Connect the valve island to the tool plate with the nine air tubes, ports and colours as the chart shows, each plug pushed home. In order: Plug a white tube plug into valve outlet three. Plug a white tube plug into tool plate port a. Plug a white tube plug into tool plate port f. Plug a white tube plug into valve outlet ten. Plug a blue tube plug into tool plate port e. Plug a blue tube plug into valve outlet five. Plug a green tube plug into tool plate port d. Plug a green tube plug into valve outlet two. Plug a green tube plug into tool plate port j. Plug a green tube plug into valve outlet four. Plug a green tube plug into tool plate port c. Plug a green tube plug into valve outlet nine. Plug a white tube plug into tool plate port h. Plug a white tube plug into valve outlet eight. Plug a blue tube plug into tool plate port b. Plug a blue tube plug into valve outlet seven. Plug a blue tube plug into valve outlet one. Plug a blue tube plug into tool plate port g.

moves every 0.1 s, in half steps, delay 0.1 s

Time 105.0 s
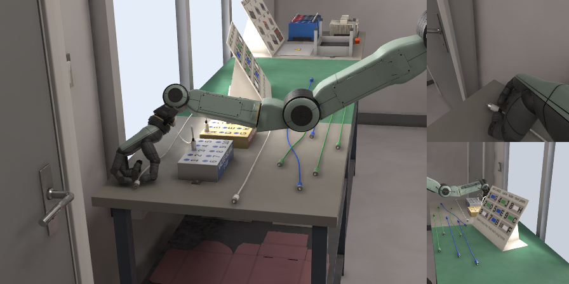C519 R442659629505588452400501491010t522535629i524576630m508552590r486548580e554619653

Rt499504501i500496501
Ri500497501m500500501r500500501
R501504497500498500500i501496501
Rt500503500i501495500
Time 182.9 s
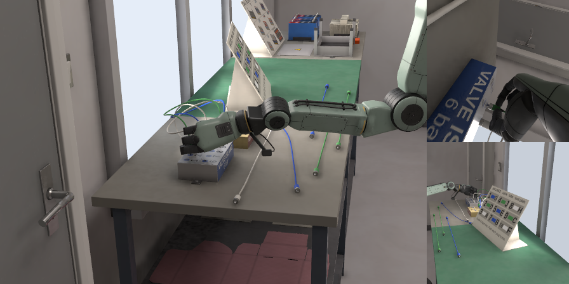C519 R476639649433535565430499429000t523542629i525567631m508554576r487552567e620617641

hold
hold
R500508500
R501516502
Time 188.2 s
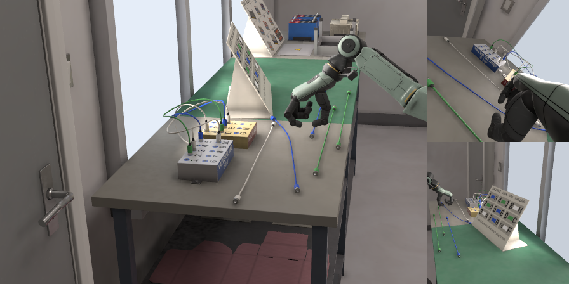C519 R564642685498600493400498506014t522533629i523580631m508552590r487548579e650618633

R555502532471504500500
R557500533470504501500
R558500535470504501500
R560506534468504502500
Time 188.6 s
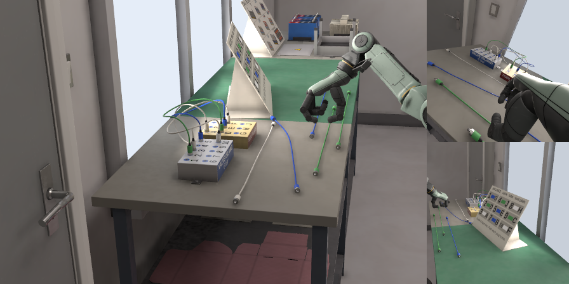C519 R576642691495596472401498510014t522533629i523580631m508552590r487548579e644619635

R560512529467504500500
R543522515476502500500
R522530501487500500500
R508524494
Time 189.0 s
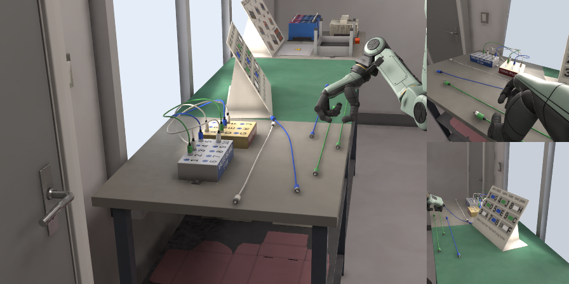C519 R587645695492588453401498513014t522533629i523580631m508552590r487548579e641619641

hold
hold
hold
hold
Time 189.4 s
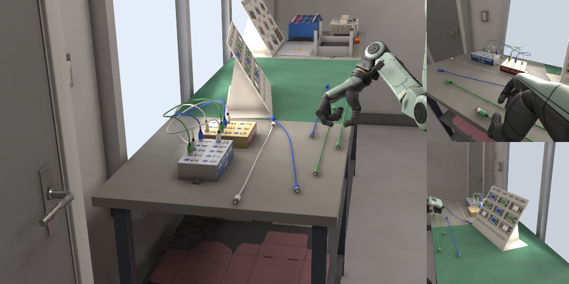C519 R588647694493587452401499513014t522533629i523580631m508552590r487548579e641619641

R497514484500504500500
R493530466499506498500
R493536461499506498500
R494536468502504499500t500502500i500498500
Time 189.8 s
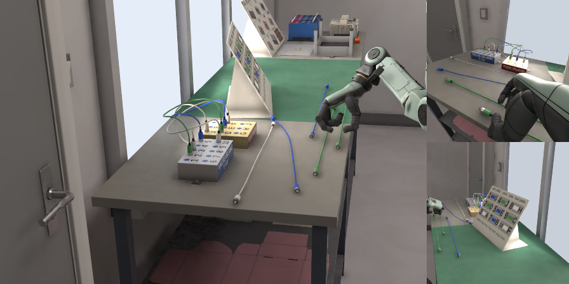C519 R587652690493587452401500515014t522533629i523580631m508552590r487548579e642619636

R496532478t500502499i500498499
R498528486500502500500t501506498i501494498m500500498r500500498
R498522492t500502500i500498500m499500500r500500501
R499516494t500502499i500497499m500500499r500500499
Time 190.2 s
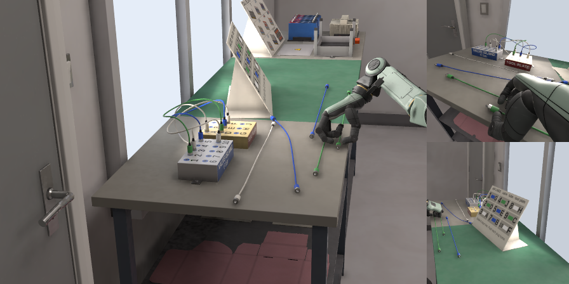C519 R586658685492587452401501517008t523537628i524576629m508552589r487548579e644618630

Rt500497501i500501501m500500501r500500501
Rt500499500i500499500
Rt500502499i500496499m500500498r500500498
Rt500508497i501491496m500500496r500500496
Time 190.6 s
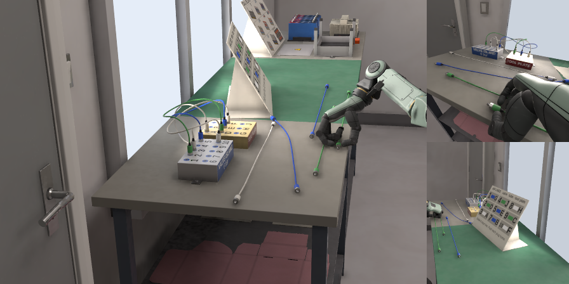C519 R586660684492587452402501517008t523536628i524575630m508552589r487548579e644618629

Rt501514495i502486494
Rt502515494i503487494m500500496r500500497
Rt501509497i501492497m500500496r500500497
R500492500t501505499i501494499m500500496r500500497
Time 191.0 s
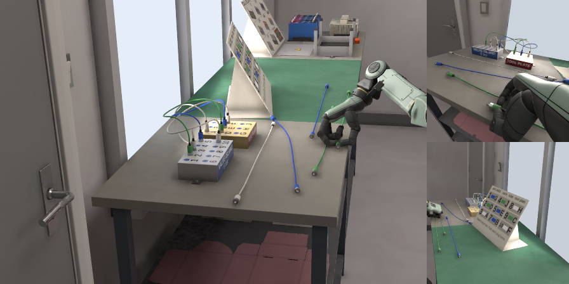C519 R586660685492587452402501517000t523543626i525569628m508552584r487548575e644618629

R500484500t500504499m500500496r500501497
R500474500t500505498m500500496r500501497
R500466500t501507498i501493497r500501497
R500476500m500501497r500501497
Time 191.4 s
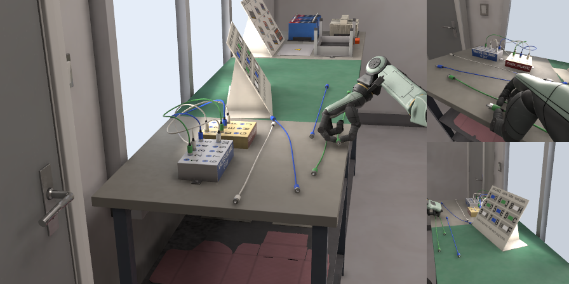C519 R586655684492588452402501517000t522542627i525569630m508553579r487549571e644618629

hold
Rt501507497m500501498r500501498
Rr500502499
hold
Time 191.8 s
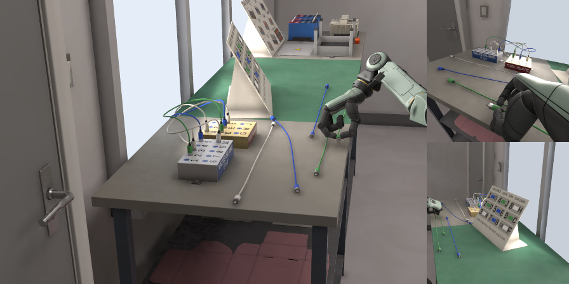C519 R586653685492587452402501517000t522543628i524569630m508554576r487551568e644618629

R496500502
R484496508508494498500
R470490516517484499500
R451484527528474498500
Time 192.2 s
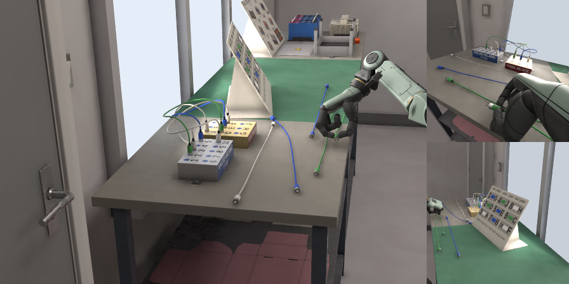C519 R583653686494589456401501514000t522543628i524569630m508554576r487552567e644618631

R435480535536466501500t501508497i502492496
R426474539542462505500t501509496i502490495
R426474539545460507500t501511495i502488494
R429472533545458512500t501513494i502487493
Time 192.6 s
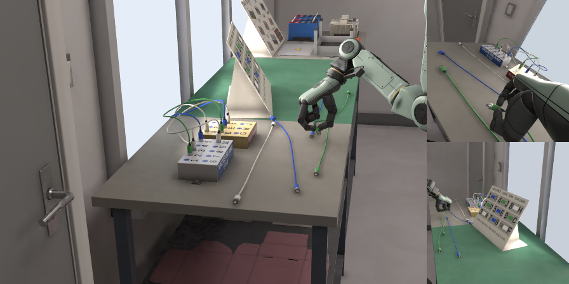C519 R569649695502598483401499487000t522543628i525569630m508554576r487552568e641619642

R436472528544458515500t502515493i503485492
R439472526544460519500t502516491i503484490
R440472523544460524500
R440472523541460527500
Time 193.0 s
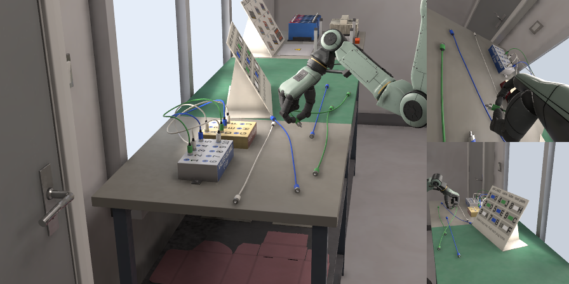C519 R554642702490598516411498455000t522543628i528569631m508554576r487552568e635619649

R442472523538460529500
R442472523537460531500
R443474524534460535500
R443474524531460538500
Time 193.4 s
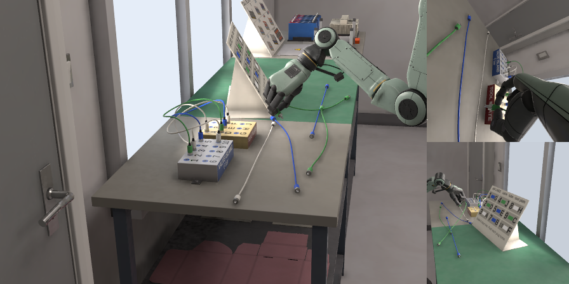C519 R539636708460585535430497429000t522543628i529569631m508554576r487552568e632618652

R445474524529460539500
R445476524526460541500
R446482525522462543500t504516491
R447502525517468536500t503515492i498485491
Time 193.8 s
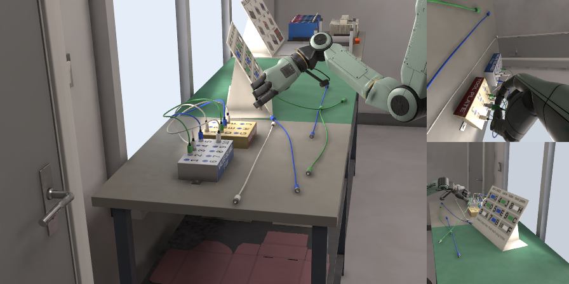C519 R525629713427560533456496410000t522543628i529569631m508554576r487552568e629617657

R452524520511476528500t503513493i498487492
R464534512506486517500t503514492i497486491
R481534507t504516491i498484490
R494520501t504516491
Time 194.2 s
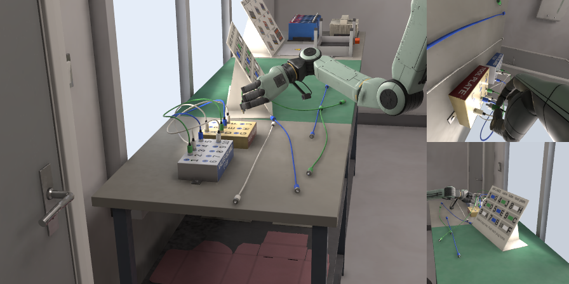C519 R515633717413543524471496404000t523543628i524568631m508554576r487552568e623615665

Rt503515492i503487492
R500500500t502513493i502488493
Rt502509496i502492496m500501499r500500499
Rt501507496i501494496
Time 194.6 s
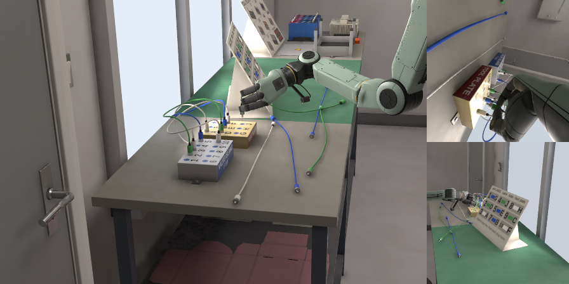C519 R514635717413543524471496404000t523543628i524568631m508554576r487552567e623615665

hold
Rm500500501
hold
hold
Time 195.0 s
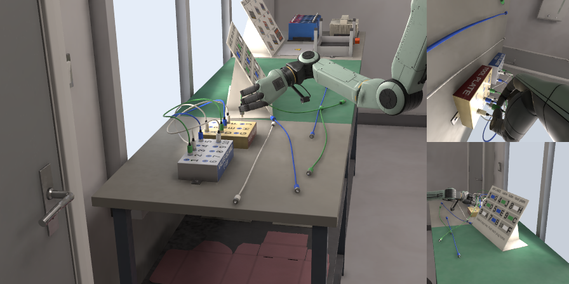C519 R514635717413543524471496404000t523543628i524569630m508555575r487552567e623615665

hold
hold
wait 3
R499510498503500507500
R499520498508500512500
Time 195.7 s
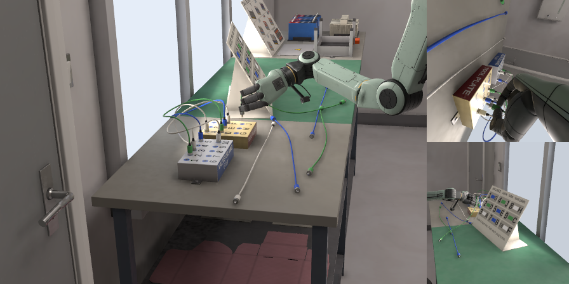C519 R514635717413543524471496404000t523543628i524569630m508555576r487552567e623615665

R500522500507500510500i501492497r500500501
R500518500503500507500t501507497i501493497
R500516500
R500512500
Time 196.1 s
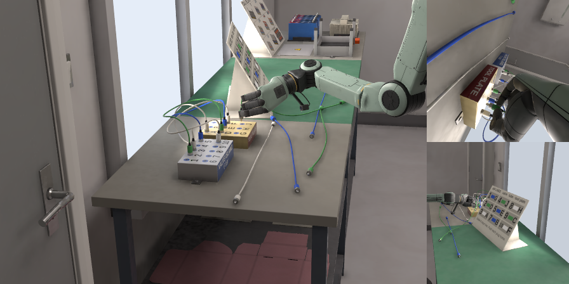C519 R514639717410535526472498404000t523543628i524569631m508555576r487552567e624615664

R500512500
R500512500
Rt501508496i501492496
R500508500t502510495i502490495
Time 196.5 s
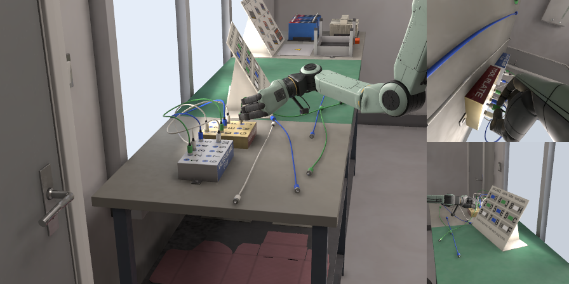C519 R514641717410535526472498404000t522543628i524569631m508555576r487552568e624615664

Rt502511495i502489494
Rt503513494i503487493
Rt503515493i503486492
Rt503516491i503484490
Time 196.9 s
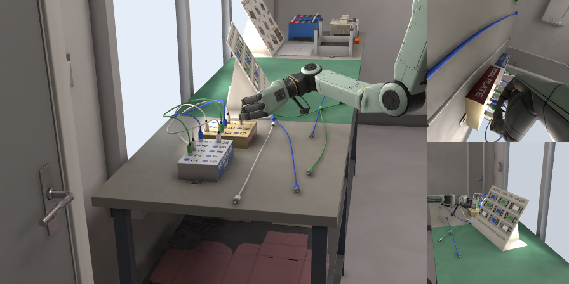C519 R514641717410535526472498404000t522543628i525569631m508555576r487552568e624615664

hold
hold
hold
hold
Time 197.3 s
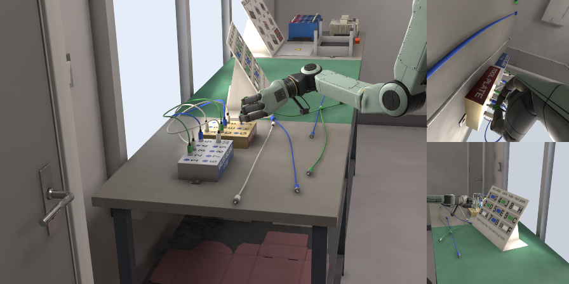C519 R514641717410535526472498404000t522543628i527569631m508555576r487552568e624615664

hold
hold
hold
hold
R501510502
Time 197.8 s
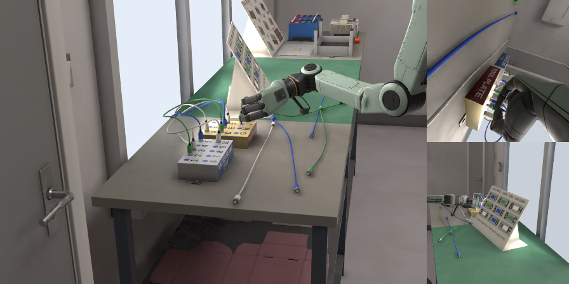C519 R514641717410535526472498404000t522543628i527569631m508555576r487552568e624615664

R501514502
hold
hold
Rt506516492
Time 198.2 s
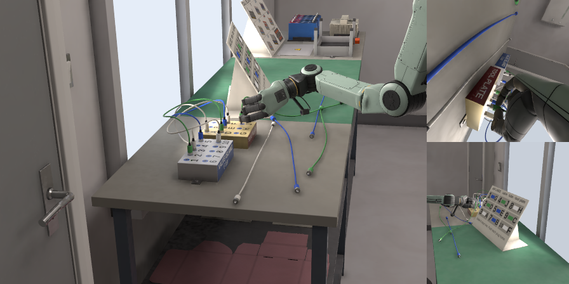C519 R514642717410535526472498404000t520544628i527569631m508555576r487552568e624615664

hold
hold
hold
hold
hold
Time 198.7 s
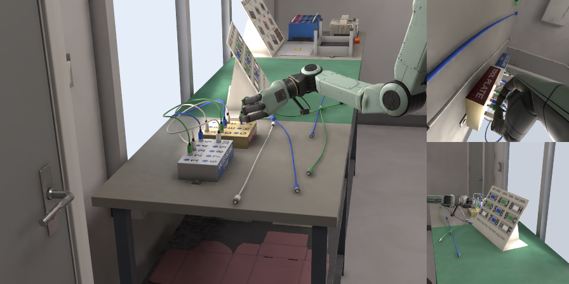C519 R514642717410535526472498404000t521544628i527569631m508555576r487552568e624615664

hold
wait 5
R498504501
R498500501
R499494503t507516491i501483489
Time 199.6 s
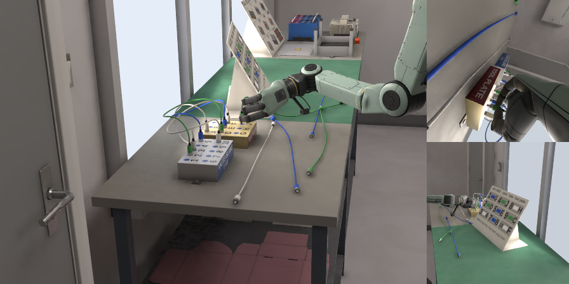C519 R514641717410535526471498404000t521543628i527569631m508555576r487552568e624615664

R501490502
R503494501t506512494i501487492m500500499r500500499
R504504500t504508496i500491495
R504510498t503507497i499492496
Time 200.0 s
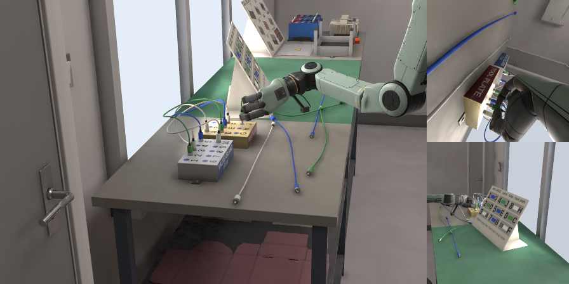C519 R515640717410535526471498404000t524543628i527569631m508555575r487552567e624615664

R502510499i499492495
R500508500i500493496
Rt501509496i501492496m500500501
Rt502510494i502491495r500500501
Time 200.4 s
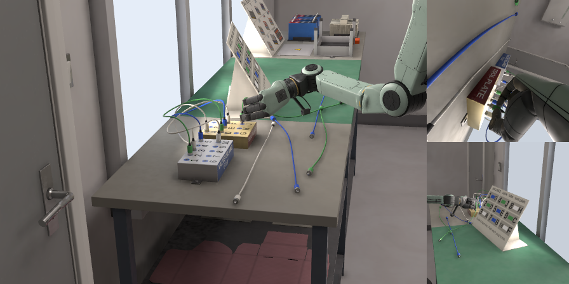C519 R515642717410535526471498404000t525542629i524569631m508555575r487552567e625616664

Rt502512493i502489494
Rt502514493i502488493
Rt502516492i503486492
Rt502517491i503485491
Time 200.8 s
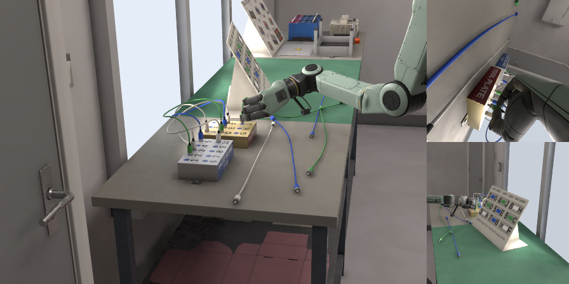C519 R515642717410535526471498404000t524542629i524569631m508555576r487552567e625616664

hold
Ri502484490
Ri500483489
hold
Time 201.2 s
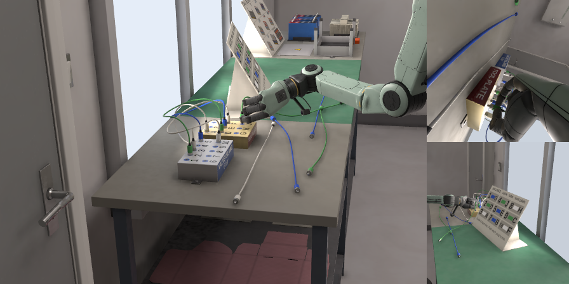C519 R515642717410535526471498404000t523543629i525569631m508555576r487552568e625616663

Ri503484490
hold
hold
hold
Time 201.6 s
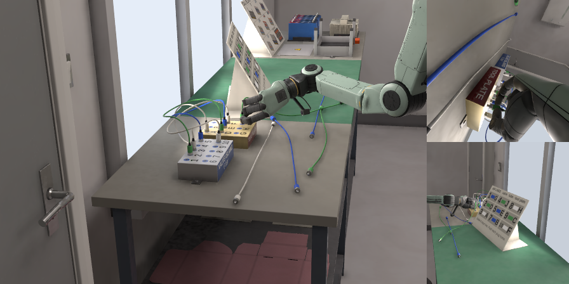C519 R515642716410535526472498404000t524543629i530569631m508555576r487552568e625616663

Ri498483489
hold
hold
Rt504513492i501487492r500500499
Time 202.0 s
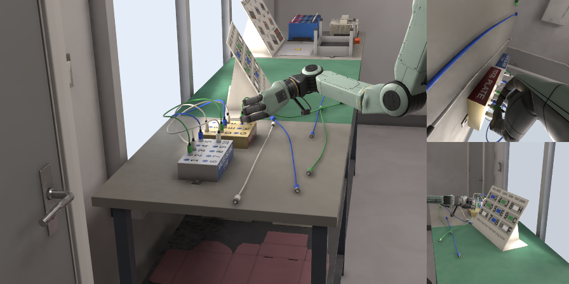C519 R515642717410535526471498404000t523543629i526569631m508555576r487552568e625616663

Rt503509495i500491495m500500499
Rt503507496i500493496
hold
hold
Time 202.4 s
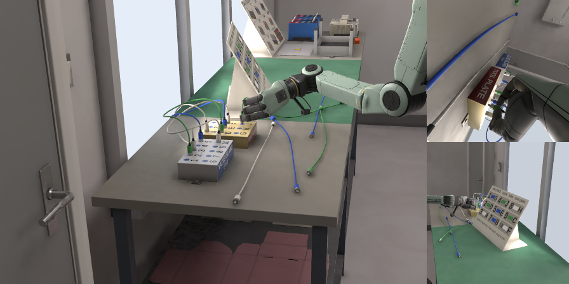C519 R515642717410535526471498404000t523543629i524569631m508555575r487552567e625616664

hold
hold
hold
hold
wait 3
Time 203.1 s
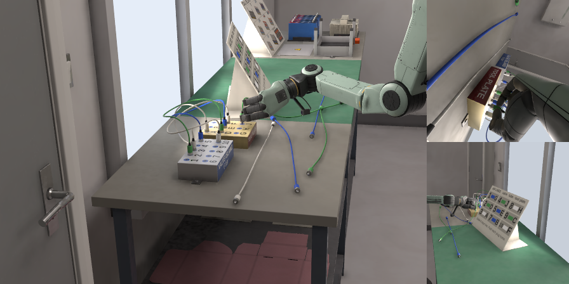C519 R515642717410535526471498404000t524542629i524569631m508555575r487552567e625616663

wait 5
Rt502509495i502492496m500500501r500500501
Rt502512494i502490495
R497500499t502514493i502488493
R496502500i502487493
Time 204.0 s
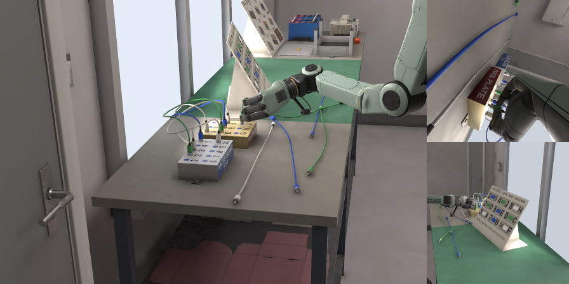C519 R515642717410535526472498404000t524542628i525569631m508555576r487552567e625616663

R496508502t502510495i502491495m500500499r500500499
R498514501t502509496i502492496
R501520502t502511495i502490495
R501524502t502512494i502489494
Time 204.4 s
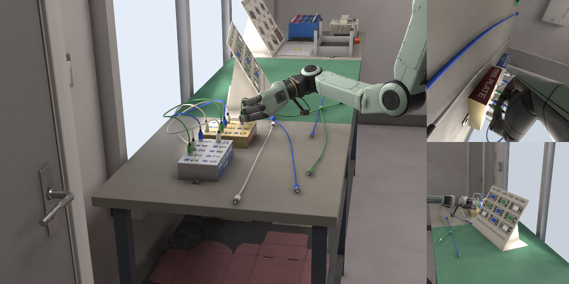C519 R514643717410535526472498404000t523543628i525569631m508555575r487552567e624615664

R501524502t503514492i502487492m500500501r500500501
R500524500t504515491i503485491
R500520500t504516491i503484490
hold
